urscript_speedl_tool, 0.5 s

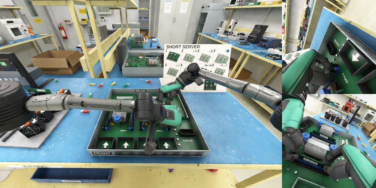R 114 384 391, -17 94 -28, -98 -16 7, 0, tips 17 40 124, 27 53 125, 9 54 125, -10 43 56, -22 42 51. L 112 388 284, 0 88 48, -100 0 2, 0, tips 15 -40 124, 25 -53 125, 9 -53 125, -10 -43 56, -22 -41 51. Base. Camera 429, 0 62 79, 100 0 0

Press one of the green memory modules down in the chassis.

speedl(in_tool([0.000, 0.000, 0.000, 0.00, 0.00, 0.00]), a=5) # right
rq_move(249) # right
set_thumb([-0.005, -0.058, 0.027]) # right
set_index([0.015, 0.034, 0.013]) # right
set_middle([0.008, 0.032, 0.015]) # right
set_ring([0.000, 0.000, 0.000]) # right
set_little([0.000, 0.000, 0.000]) # right
speedl(in_tool([-0.001, 0.000, -0.001, 0.00, 0.00, 0.00]), a=5) # left
rq_move(247) # left
set_thumb([-0.006, 0.063, 0.028]) # left
set_index([0.009, -0.033, 0.014]) # left
set_middle([0.009, -0.032, 0.017]) # left
set_ring([0.000, 0.000, 0.000]) # left
set_little([0.000, 0.000, 0.000]) # left
set_base([0.000, 0.000, 0.000])
